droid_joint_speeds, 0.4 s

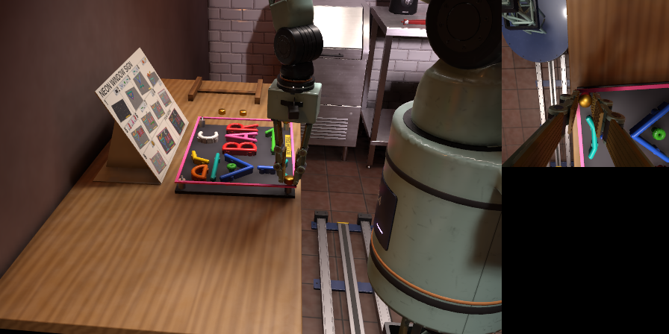R joints 50 57 145 0 -22 -131, 309 -336 69, 0 0 -100, 99 -16 0, 25. Torso joints 319. Base. Camera 330 779 694, 6 -87 -48, -100 -8 2

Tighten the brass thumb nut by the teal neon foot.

[0.00, 0.00, 0.00, 0.01, 0.01, 1.52, 0.93, 0.000, 0.000, 0.000, 0.000]
